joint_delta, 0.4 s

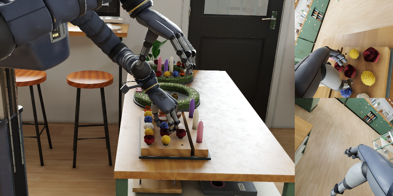R joints 91 66 -71 122 -109 86 -126, 500 -268 410, 0 0 -100, 100 0 0, 96, tips 15 -12 123, 21 106 124, 4 106 125, -13 107 122, -28 104 102. L joints 30 38 -62 115 15 -67 30, 468 108 84, 12 17 -98, -83 56 0, 48, tips 15 -15 125, 24 -78 126, 6 -78 126, -10 -41 66, -22 -39 59. Torso joints 799. Base. Camera 603 -1109 640, -15 93 -34, 98 18 3

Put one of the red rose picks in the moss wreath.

Rt500500500 L485495495474481528502483t500492500i500512500m500510500r500500500l500500500 B500500500
